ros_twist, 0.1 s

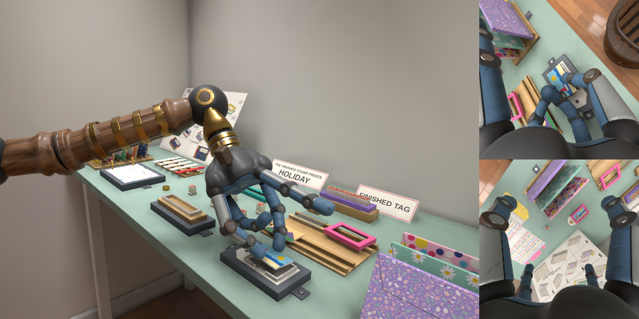R 711 -308 261, 8 19 -98, 100 1 9, 195, tips 0 -110 179, 109 0 179, 0 109 179, -109 0 179. L 591 52 52, -4 -64 -77, -100 2 4, 24, tips 0 21 178, 144 0 159, -1 -23 182, 24 0 130. Camera 239 -250 329, 66 70 -27, 73 -68 2

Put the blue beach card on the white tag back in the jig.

right_twist: {linear: {x: 0.000, y: 0.000, z: 0.000}, angular: {x: 0.00, y: 0.00, z: 0.00}}
right_gripper: {position: 0.195}
right_thumb: {thumb_x: 0.000, thumb_y: 0.000, thumb_z: 0.000}
right_index: {index_x: 0.000, index_y: 0.000, index_z: 0.000}
right_middle: {middle_x: 0.000, middle_y: 0.000, middle_z: 0.000}
right_ring: {ring_x: 0.000, ring_y: 0.000, ring_z: 0.000}
left_twist: {linear: {x: -0.010, y: 0.000, z: -0.029}, angular: {x: 0.23, y: -0.13, z: 0.18}}
left_gripper: {position: 0.009}
left_thumb: {thumb_x: 0.000, thumb_y: 0.000, thumb_z: 0.000}
left_index: {index_x: 0.000, index_y: 0.000, index_z: 0.000}
left_middle: {middle_x: 0.000, middle_y: 0.000, middle_z: 0.000}
left_ring: {ring_x: 0.000, ring_y: 0.000, ring_z: 0.000}
